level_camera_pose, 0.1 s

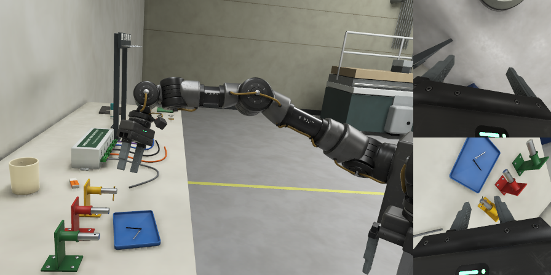R -188 338 830, -14 90 -41, -41 -43 -81, 50. L 375 360 463, 0 100 0, 77 0 -64, 110. Camera 1278, 2 27 96, 100 -9 0
R453585458486590459459457419050 L594590366500600500577500436110

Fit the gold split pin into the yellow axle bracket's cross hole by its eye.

R458580457487590459459457419050
